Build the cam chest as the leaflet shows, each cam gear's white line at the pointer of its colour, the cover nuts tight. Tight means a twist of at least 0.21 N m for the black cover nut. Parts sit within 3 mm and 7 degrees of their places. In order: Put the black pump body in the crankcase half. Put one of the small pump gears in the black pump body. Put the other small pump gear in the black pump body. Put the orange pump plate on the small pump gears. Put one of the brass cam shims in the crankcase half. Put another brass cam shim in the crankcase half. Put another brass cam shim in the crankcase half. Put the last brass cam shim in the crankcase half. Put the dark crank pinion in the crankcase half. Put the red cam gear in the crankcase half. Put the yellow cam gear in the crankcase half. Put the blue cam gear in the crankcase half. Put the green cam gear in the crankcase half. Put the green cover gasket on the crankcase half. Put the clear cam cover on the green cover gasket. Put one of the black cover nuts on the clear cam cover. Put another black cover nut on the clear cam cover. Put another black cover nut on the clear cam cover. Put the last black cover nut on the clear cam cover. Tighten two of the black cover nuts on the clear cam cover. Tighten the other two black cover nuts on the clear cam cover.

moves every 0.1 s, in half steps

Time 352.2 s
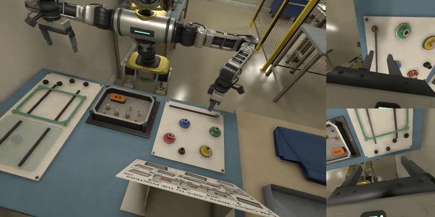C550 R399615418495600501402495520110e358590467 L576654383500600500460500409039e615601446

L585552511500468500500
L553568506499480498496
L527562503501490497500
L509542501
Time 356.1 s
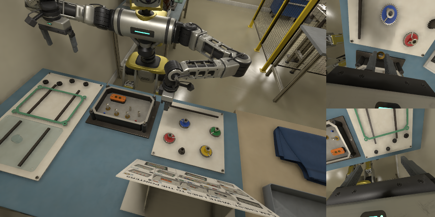C550 R399615418495600501402495520110e358590467 L517654375501600501478501403022e589599397

L379500486e397494430
L381502485e397496442
L393512487499502503500e405502457
L412522488
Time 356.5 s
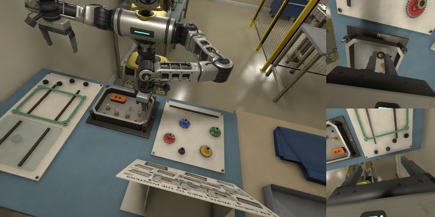C550 R398615418495600501402495520110e358590467 L493655373500600500477500403022e567598384

L446526493
L475526497
L493518498
L497510499
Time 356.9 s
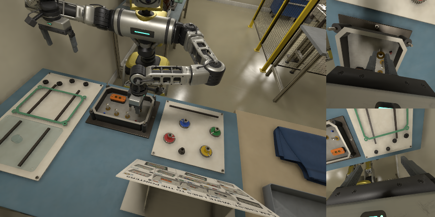C550 R399615418495600501402495520110e358590467 L488660372500600500477500403022e559601382

hold
hold
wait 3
L499510498
L499522498
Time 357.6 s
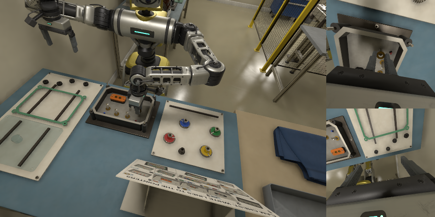C550 R399615418495600501402495520110e358590467 L488661372500600500477500403022e559602382

L498532501
L500536500
L500538500
L500534500
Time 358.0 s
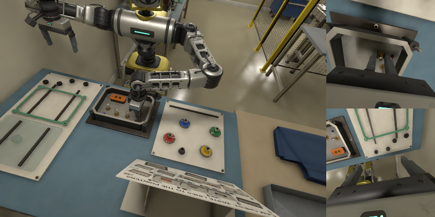C550 R399615418495600501402495520110e358590467 L488667372500600500477500403022e559606382

L500520500
hold
L500502500
hold
L500502500500500500509
